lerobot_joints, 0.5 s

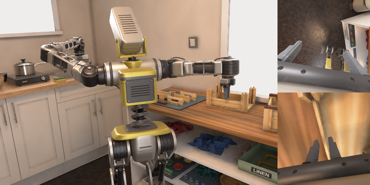R joints 86 135 -91 109 -88 86 -64, 106 -591 81, 0 0 -100, 62 -79 0, 25. L joints 125 49 -110 89 -68 98 -143, 463 275 251, 0 0 -100, 0 -100 0, 110. Torso joints 343. Base. Camera -1210 226 509, 95 -19 -25, -21 -98 -6
{"right_j1.pos": 86.0, "right_j2.pos": 134.7, "right_j3.pos": -90.6, "right_j4.pos": 108.9, "right_j5.pos": -88.3, "right_j6.pos": 85.8, "right_j7.pos": -64.0, "right_grip.pos": 23, "left_j1.pos": 125.2, "left_j2.pos": 48.6, "left_j3.pos": -110.0, "left_j4.pos": 88.5, "left_j5.pos": -67.6, "left_j6.pos": 97.8, "left_j7.pos": -142.5, "left_grip.pos": 100, "t1.pos": 343.3, "forward.pos": 0.0, "left.pos": 0.0, "turn_left.pos": 0.0}

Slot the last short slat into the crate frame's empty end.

{"right_j1.pos": 82.0, "right_j2.pos": 130.7, "right_j3.pos": -73.9, "right_j4.pos": 113.1, "right_j5.pos": -81.5, "right_j6.pos": 97.2, "right_j7.pos": -53.0, "right_grip.pos": 23, "left_j1.pos": 125.1, "left_j2.pos": 48.6, "left_j3.pos": -110.0, "left_j4.pos": 88.5, "left_j5.pos": -67.6, "left_j6.pos": 97.7, "left_j7.pos": -142.5, "left_grip.pos": 100, "t1.pos": 343.8, "forward.pos": -0.2, "left.pos": 0.0, "turn_left.pos": 0.0}
